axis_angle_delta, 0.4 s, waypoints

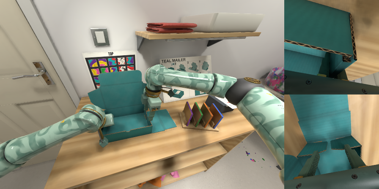R 534 -141 80, 0 12 -99, -100 -1 0, 62. L 565 83 30, 55 -2 -84, 2 100 -1, 10. Base. Head -15 36. Camera 214 -23 446, 78 -21 -59, -26 -97 0

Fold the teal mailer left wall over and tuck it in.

right position: 0.1 0.0 -0.5; rotation: -0.08 0.97 0.24 0.4; gripper: 6.2
left position: 0.1 0.2 -2.2; rotation: 0.20 0.40 0.89 0.7; gripper: 0.7
base: 0.0 0.0 0.0
